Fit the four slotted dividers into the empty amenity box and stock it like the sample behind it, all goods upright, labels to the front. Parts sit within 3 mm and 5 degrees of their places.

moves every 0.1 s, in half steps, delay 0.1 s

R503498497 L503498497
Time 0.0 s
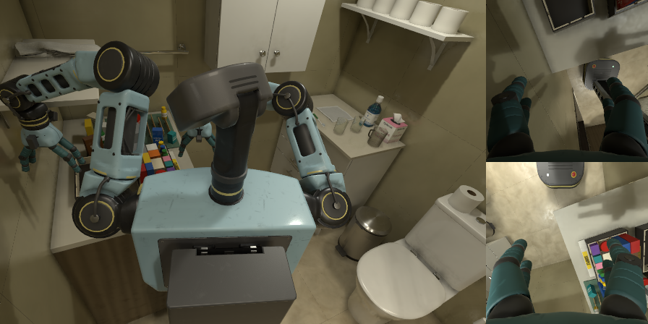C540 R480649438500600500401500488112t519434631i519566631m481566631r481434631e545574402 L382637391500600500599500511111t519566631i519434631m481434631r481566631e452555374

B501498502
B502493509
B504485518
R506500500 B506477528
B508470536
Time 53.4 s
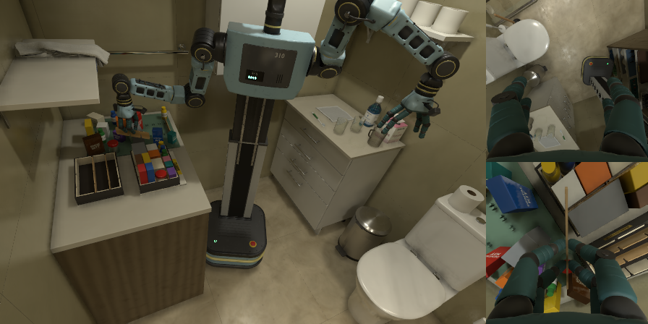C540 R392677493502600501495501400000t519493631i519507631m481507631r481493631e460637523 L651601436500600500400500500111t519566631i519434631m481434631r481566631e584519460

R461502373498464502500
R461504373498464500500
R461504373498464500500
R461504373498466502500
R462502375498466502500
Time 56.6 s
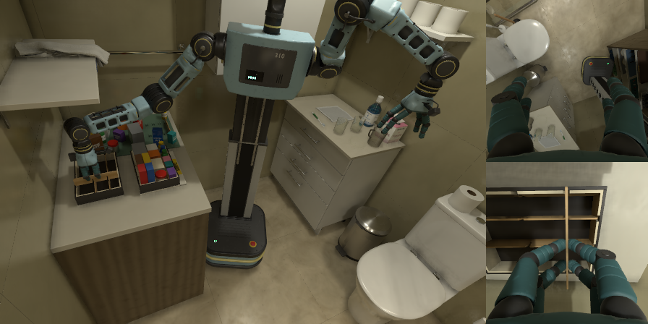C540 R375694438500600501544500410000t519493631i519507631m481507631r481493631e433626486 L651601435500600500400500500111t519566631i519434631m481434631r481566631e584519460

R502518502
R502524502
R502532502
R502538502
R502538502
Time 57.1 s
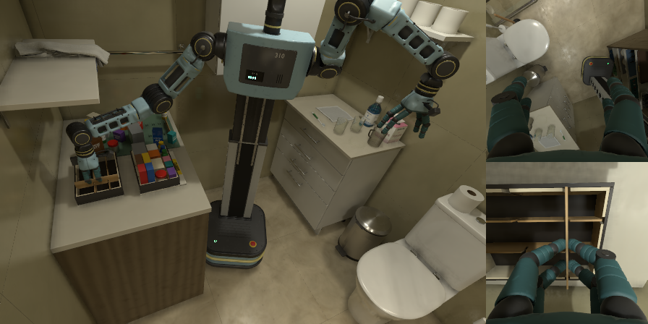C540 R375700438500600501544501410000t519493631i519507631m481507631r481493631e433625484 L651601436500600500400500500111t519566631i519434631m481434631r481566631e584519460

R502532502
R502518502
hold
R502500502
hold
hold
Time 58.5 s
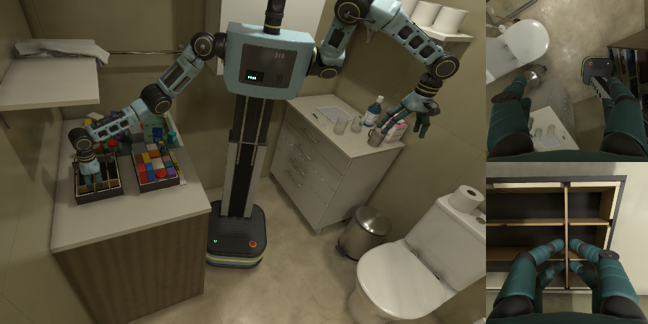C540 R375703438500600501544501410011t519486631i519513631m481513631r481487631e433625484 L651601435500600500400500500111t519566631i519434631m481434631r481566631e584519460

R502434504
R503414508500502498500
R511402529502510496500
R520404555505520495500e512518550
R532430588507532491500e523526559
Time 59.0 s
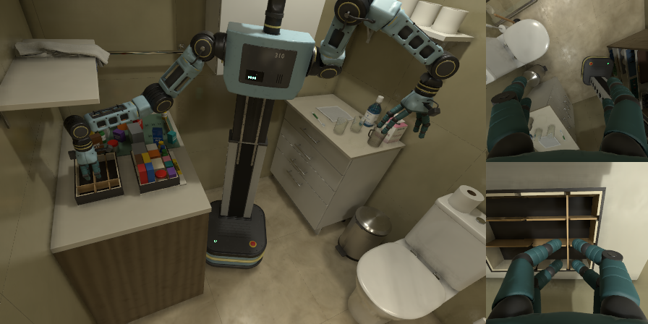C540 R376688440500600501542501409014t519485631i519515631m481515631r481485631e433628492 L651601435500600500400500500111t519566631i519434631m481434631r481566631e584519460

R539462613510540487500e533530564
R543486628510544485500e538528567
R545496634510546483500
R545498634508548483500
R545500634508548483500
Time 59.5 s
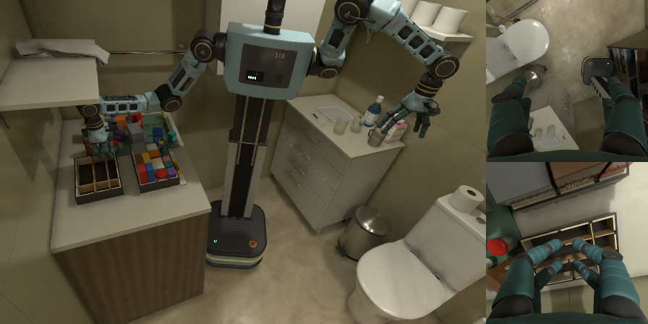C540 R383681462509599505517503401014t519485631i519515631m481515631r481485631e440633504 L651601436500600500400500500111t519566631i519434631m481434631r481566631e584519460

R545500632506548483500
R545500632506546485500
R545500634504546486500
R545500632503546490500
R545502632502546496500
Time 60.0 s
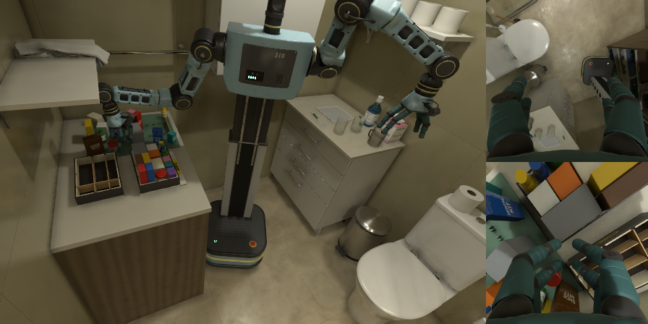C540 R393681490522598502482506402014t519485631i519515631m481515631r481485631e451636517 L651601435500600500400500500111t519566631i519434631m481434631r481566631e584519460

R545500630502546500500
R545500628502546504500
R546500626503544506500
R546500626505544511500
R545500628507544513500
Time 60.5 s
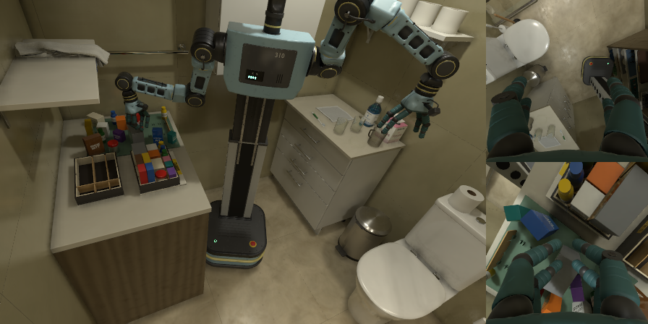C540 R403681520520598495447506415014t519485631i519515631m481515631r481485631e469636529 L651601436500600500400500500111t519566631i519434631m481434631r481566631e584519460

R547500628506546515500
R547500628508546515500
R547500630510546515500
R545502628511546513500e551490510
R542516620511544513500e532504486
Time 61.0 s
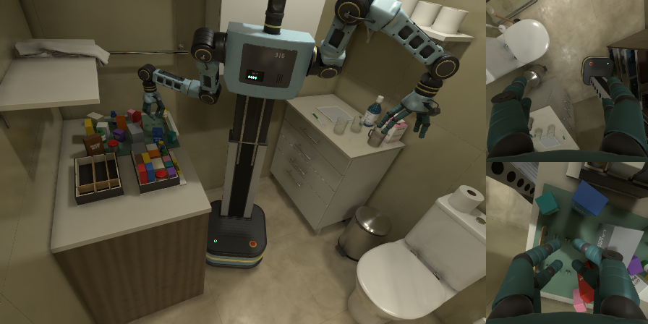C540 R412681548507600495421502438014t519485631i519515631m481515631r481485631e484633534 L651601436500600500400500500111t519566631i519434631m481434631r481566631e584519460

R536536605511538511500e512518463
R527560576509528507500e497524453
R517572544508516503500e492518465
R508566519504508500500e492510479
R501552506
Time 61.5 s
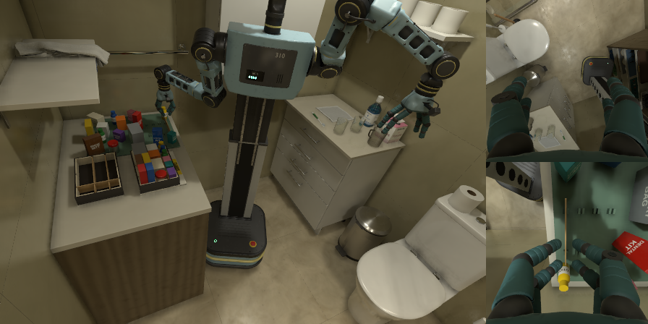C540 R419690566500600500409500458014t519485631i519515631m481515631r481485631e484637528 L651601436500600500400500500111t519566631i519434631m481434631r481566631e584519460

R500530500
R500514500
hold
hold
hold
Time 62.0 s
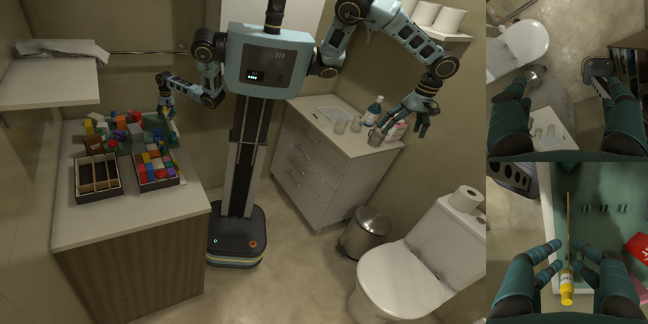C540 R419696567500600500409500459014t519485631i519515631m481515631r481485631e484637527 L651601436500600500400500500111t519566631i519434631m481434631r481566631e584519460

hold
R498500500
R496502500
hold
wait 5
R500512500
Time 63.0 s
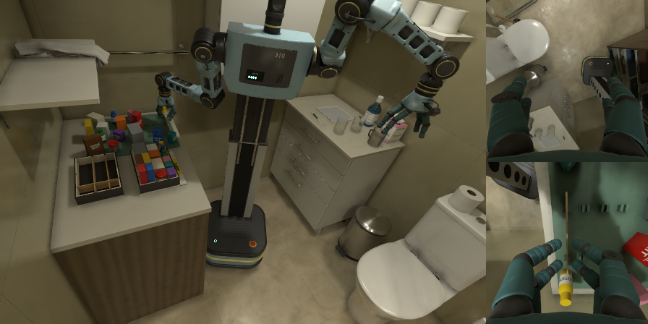C540 R418696566500600500409500459014t519485631i519515631m481515631r481485631e484637527 L651601436500600500400500500111t519566631i519434631m481434631r481566631e584519460

R500526498
R500540498
R500544500
R500540500
R500530500
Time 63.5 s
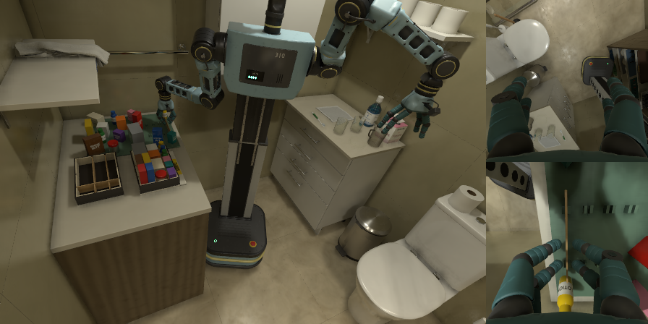C540 R418703566500600500409500459014t519485631i519515631m481515631r481485631e482637527 L651601436500600500400500500111t519566631i519434631m481434631r481566631e584519460

R500518500
hold
hold
hold
Rt500504500i500495500m500495500r500505500
hold
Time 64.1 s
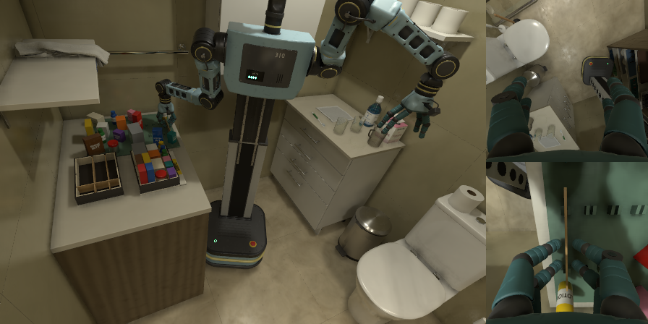C540 R418706566500600500409500459014t519485631i519515631m481515631r481485631e482637526 L651601436500600500400500500111t519566631i519434631m481434631r481566631e584519460

Rt500504500i500495500m500495500r500505500
Rt500504500i500495500m500495500r500505500
Rt500504500i500495500m500495500r500505500
Rt500504500i500495500m500495500r500505500
R500496500t500504500i500498500m500499500r500500499
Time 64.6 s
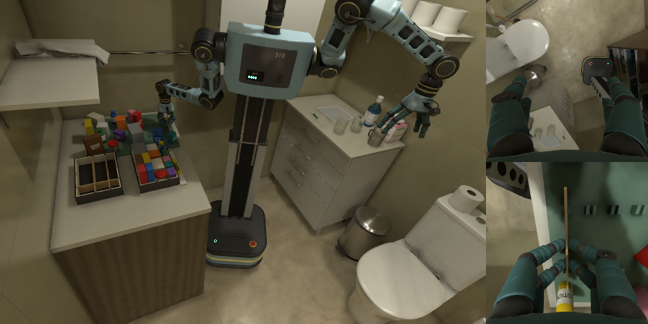C540 R418706566500600500409500459001t519491631i519508631m481509631r481492631e482637526 L651601436500600500400500500111t519566631i519434631m481434631r481566631e584519460

R500482498t500502499i500495498m500495498r500505498
R501464492t500505497i500490495m500490495r500510495
R502436486i500489494m500489495r500511495
R502414480i500490495m500490495e517500496
R499400472498496500500i500491496e513500495
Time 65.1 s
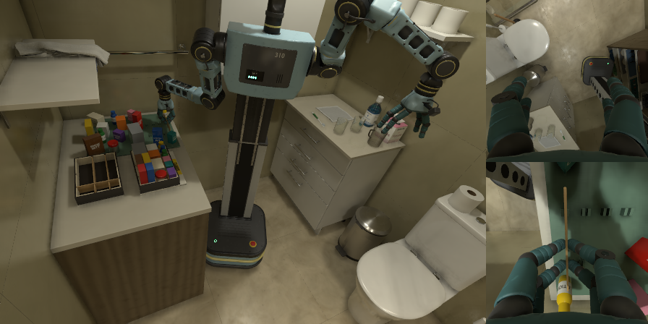C540 R418696564500600501409500459000t519492630i519507631m481507631r481493631e485637526 L651601436500600500400500500111t519566631i519434631m481434631r481566631e584519460

R496398461498492498500i500492496
R487410442498480498500m500491496
R477426421498468498500
R467450400498456500500
R461470385498446500500
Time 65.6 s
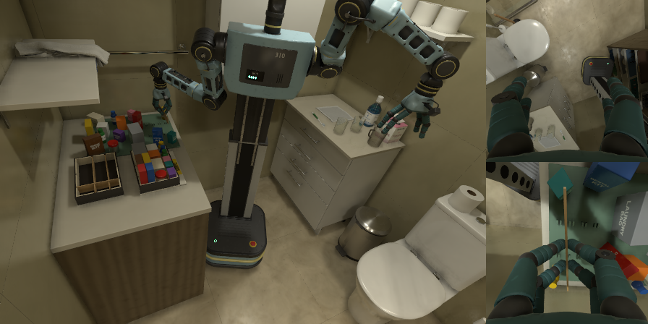C540 R416679553500600500415500447000t519492630i519507631m481507631r481493631e486637526 L651601436500600500400500500111t519566631i519434631m481434631r481566631e584519460

R456484376498442500500
R452490374498440500500e468510484
R450494375498440500500e460510483
R448498375498440500500e452510482
R446500379498442500500
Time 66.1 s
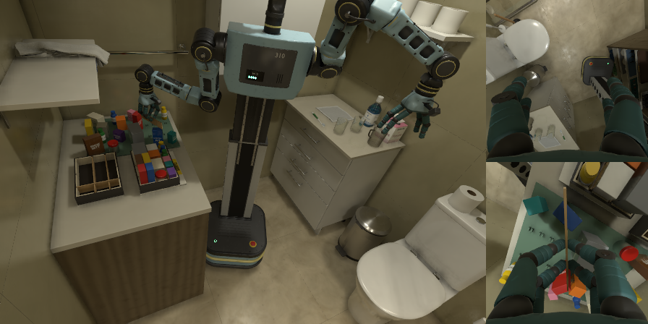C540 R407676527500600500445501417000t519492630i519507631m481507631r481493631e481639523 L651601436500600500400500500111t519566631i519434631m481434631r481566631e584519460

R444504381498444500500
R441508382498446500500
R439512384498448500500
R435516386498450502500
R433518387498452502500
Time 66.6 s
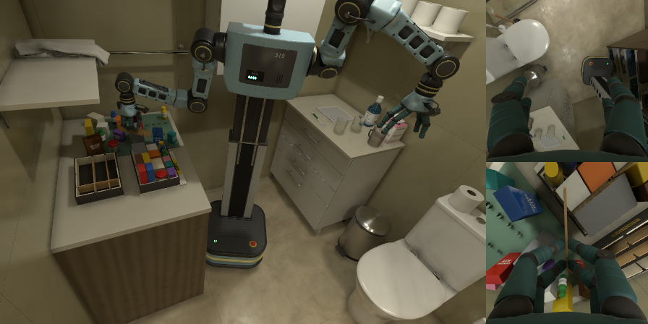C540 R393678498501600501486501401000t519492630i519507631m481507631r481493631e464640518 L651601436500600500400500500111t519566631i519434631m481434631r481566631e584519460

R430520389498454502500e419488454
R430520391498454502500e417484448
R430520391498454502500
R430522393498454502500
R432524393498456502500
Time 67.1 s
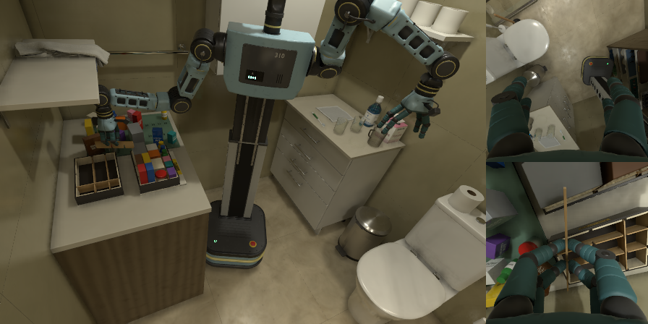C540 R378683474501600501521501402000t519492630i519507631m481507631r481493631e445635507 L651601435500600500400500500111t519566631i519434631m481434631r481566631e584519460

R435530400498458502500
R448538415498464502500
R461546435498474502500
R478544461498484502500
R492538481
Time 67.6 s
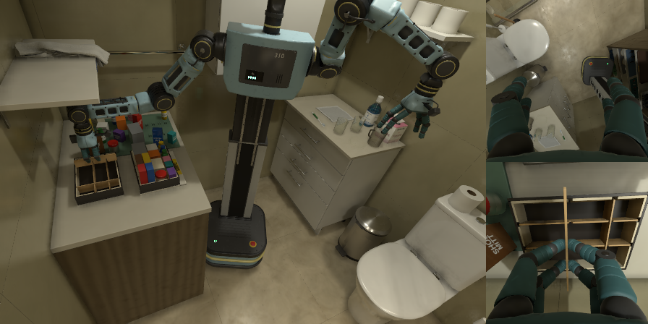C540 R367690457501600501543500410000t519492630i519507631m481507631r481493631e434628496 L650601435500600500400500500111t519566631i519434631m481434631r481566631e584519460

hold
R502510500
hold
hold
hold
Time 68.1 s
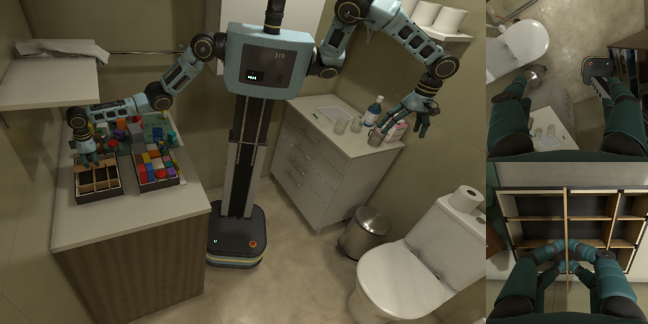C540 R366694456500600500545500411000t519492630i519507631m481507631r481493631e432627493 L651601436500600500400500500111t519566631i519434631m481434631r481566631e584519460

hold
hold
R504496502
R506496503
hold
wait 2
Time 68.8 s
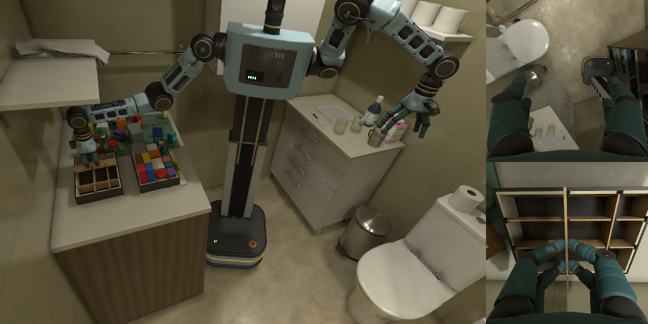C540 R367694456500600500545500411000t519492630i519507631m481507631r481493631e432627493 L651601435500600500400500500111t519566631i519434631m481434631r481566631e584519460

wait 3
R502500502500502502500
R502502502
R502508502
R502512500500502500500
R502518500
R502524502
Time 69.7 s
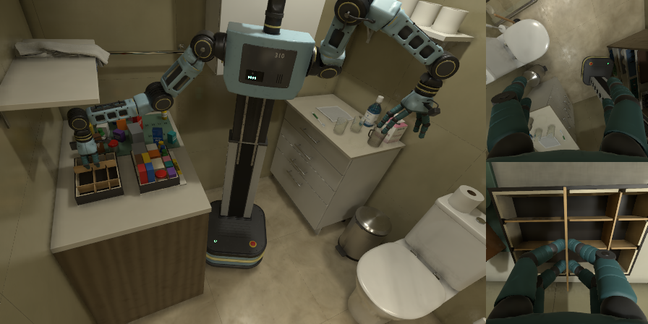C540 R367696456500600500543500410000t519492630i519507631m481507631r481493631e433627493 L651601436500600500400500500111t519566631i519434631m481434631r481566631e584519460

R502532502
R502538502
R502538502
R502532502
R502520502
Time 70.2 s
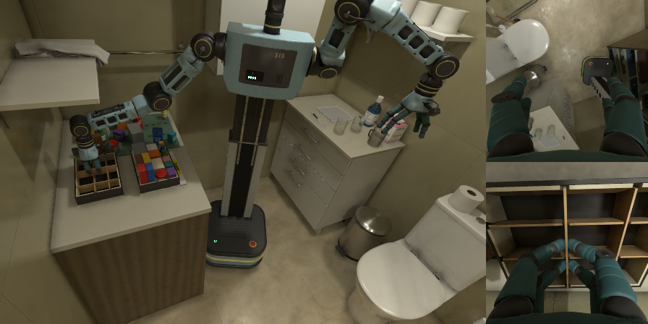C540 R367704456500600500543500410000t519492630i519507631m481507631r481493631e431625490 L651601435500600500400500500111t519566631i519434631m481434631r481566631e584519460

hold
R502502502
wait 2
Rt500504499i500494498m500493497r500507497
R502500502t500501499i500498499m500497499r500502499
Rt500499500i500501500m500501500r500499500
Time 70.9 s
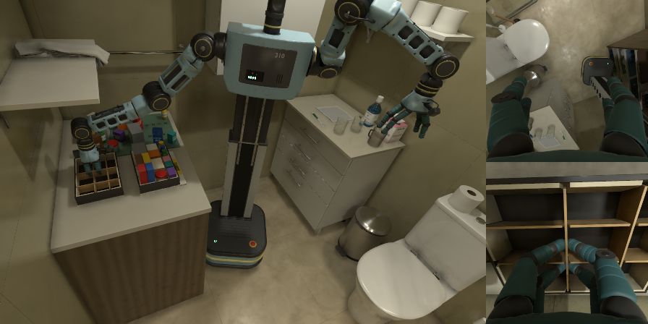C540 R367706456500600500543500410000t519492630i519507631m481507631r481493631e431625489 L651601436500600500400500500111t519566631i519434631m481434631r481566631e584519460

R502498502t500497500i500503500m500503500r500497500
R502492502t500495500i500505500m500505500r500495500
R502482502t500482500i500519499m500519499r500481499
R502470502t500481501i500521500m500521500r500479500
R502456500i500517500m500517500r500484500
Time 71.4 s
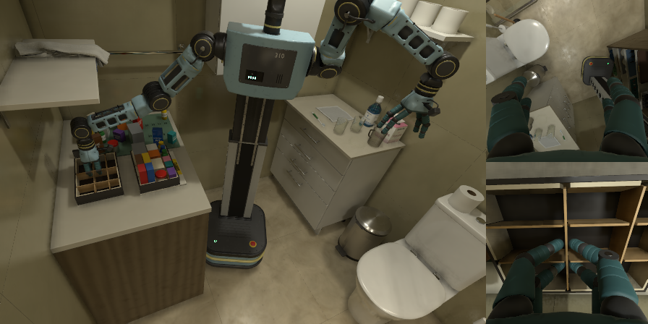C540 R367705456500600500543500410012t519485631i519513631m481514631r481486631e431626490 L651601435500600500400500500111t519566631i519434631m481434631r481566631e584519460

R502434502
R501414506t500498500m500503500r500497500
R501400528500508502500e514514536
R499400556498516504500e519518546
R499426593497528508500e529524560
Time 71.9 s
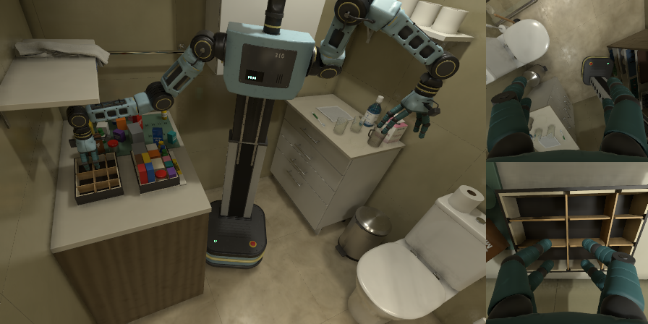C540 R367688458499600500541500409043t519470631i519530631m481530631r481470631e434629497 L651601435500600500400500500111t519566631i519434631m481434631r481566631e584519460

R496458618497534510500e536524567
R496484636497540512500
R496494640499542512500
R496498640498542514500
R496498640500542514500
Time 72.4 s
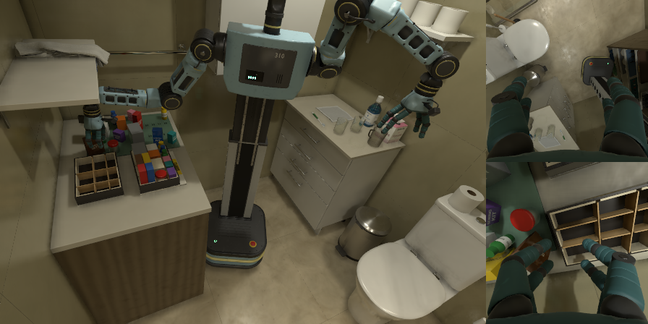C540 R365681480492600498519500402043t519470631i519530631m481530631r481470631e441633509 L651601436500600500400500500111t519566631i519434631m481434631r481566631e584519460

R496500640500542514500
R496500640503542512500
R498504639503542512500e530504534
R497508632503540512500e527502527
R497524610503534512500
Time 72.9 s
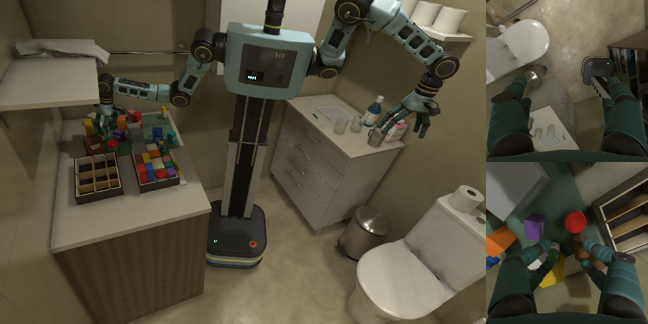C540 R364681513481598502485500401043t519470631i519530631m481530631r481470631e450635521 L651601436500600500400500500111t519566631i519434631m481434631r481566631e584519460

R498540584503526508500
R500546552503516506500
R501542524
R501526508
hold
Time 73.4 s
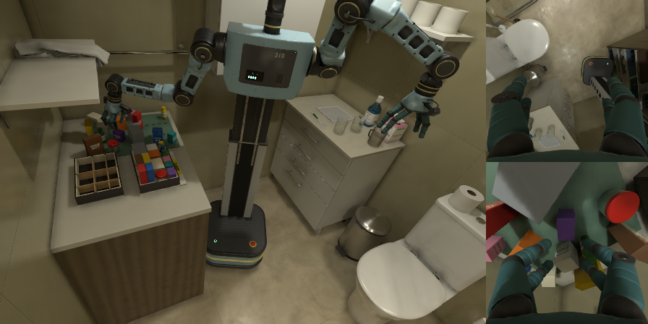C540 R363689527477597507470500405043t519470631i519530631m481530631r481470631e452635523 L651601436500600500400500500111t519566631i519434631m481434631r481566631e584519460

R502502500
hold
hold
R502510502500502500500
R502524502
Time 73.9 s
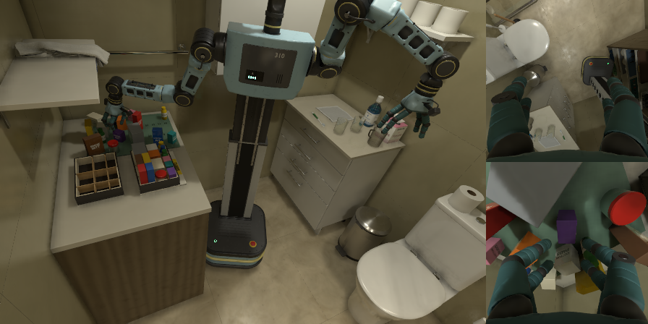C540 R363690527476597507470500405043t519470631i519530631m481530631r481470631e452635522 L651601436500600500400500500111t519566631i519434631m481434631r481566631e584519460

R502536502500502498500
R502540500
R502536500
R502528500
R502516502
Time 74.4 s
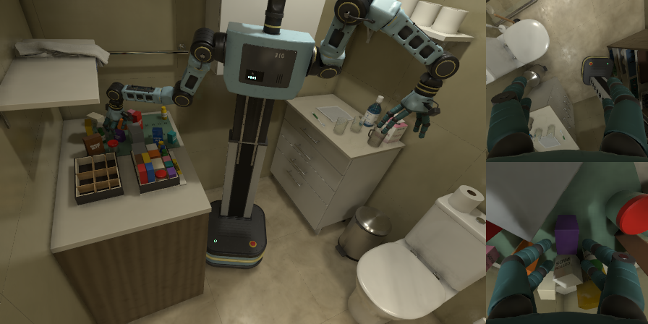C540 R363698527477597508469500405043t519470631i519530631m481530631r481470631e451635521 L651601436500600500400500500111t519566631i519434631m481434631r481566631e584519460

hold
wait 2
Rt500505500i500495500m500495500r500505500
hold
Rt500505500m500495500r500505500
Rt500505500i500495500m500495500r500505500
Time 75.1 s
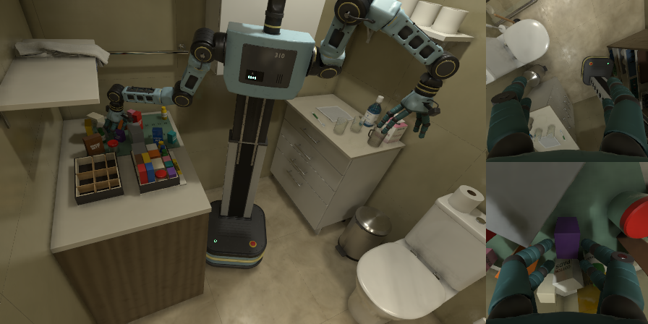C540 R363699527477597508469500405036t519474631i519526631m481526631r481474631e451635521 L651601436500600500400500500111t519566631i519434631m481434631r481566631e584519460

Rt500502500i500498500m500498500r500502500
Rt500504499i500494499m500494499r500506499
R500496500t500506498i500491498m500492498r500508498
R500480500
R500460500t500506498i500491498m500494498r500506498
R505432495500504500500t500506499m500496499
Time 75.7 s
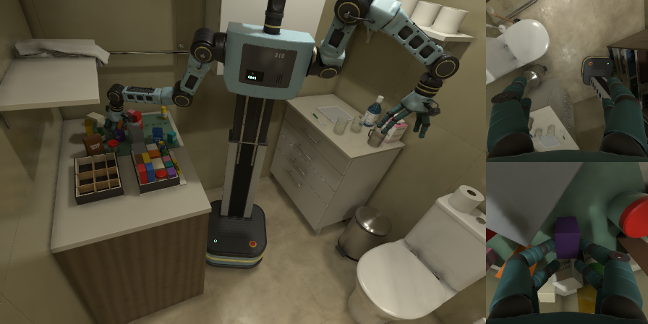C540 R363697527477597508469500405029t519478631i519523631m481517630r481483629e452635522 L651601436500600500400500500111t519566631i519434631m481434631r481566631e584519460

R508416481500506500500e510504497
R520420450500514500500r500501500
R530440417500522500500
R537466392500530500500t500504499i500492498m500501501r500499501
R542484378500532500500t500503499i500494499m500503501r500497501
